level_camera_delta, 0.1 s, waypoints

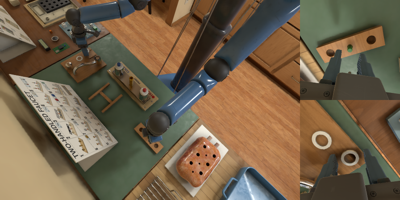R -285 790 660, 0 100 1, -24 -1 97, 54. L 102 747 150, 0 100 0, -24 0 97, 34. Base. Camera 1702, 12 91 40, 99 -13 0

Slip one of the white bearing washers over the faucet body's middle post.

R500500500499500501471 L500500500499500500500 B501500500
